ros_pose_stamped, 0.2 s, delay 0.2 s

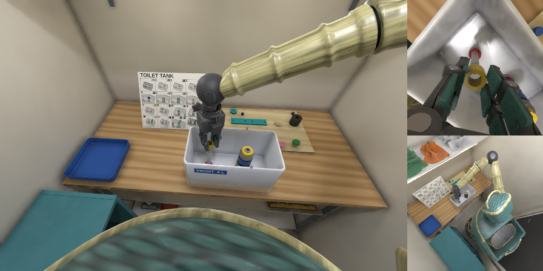R 518 101 205, 0 0 -100, 63 -77 0, 29. Base. Camera 125 20 702, 63 17 -75, 26 -97 0
pose: {position: {x: 0.5179, y: 0.1009, z: 0.2053}, orientation: {x: 0.942, y: 0.337, z: -0.001, w: 0.002}}
gripper: {position: 0.0288}
base: {forward: 0.0000, left: 0.0000, turn_left: 0.000}

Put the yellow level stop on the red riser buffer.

pose: {position: {x: 0.5180, y: 0.1013, z: 0.1743}, orientation: {x: 0.941, y: 0.337, z: 0.000, w: 0.002}}
gripper: {position: 0.0194}
base: {forward: 0.0001, left: 0.0000, turn_left: 0.000}
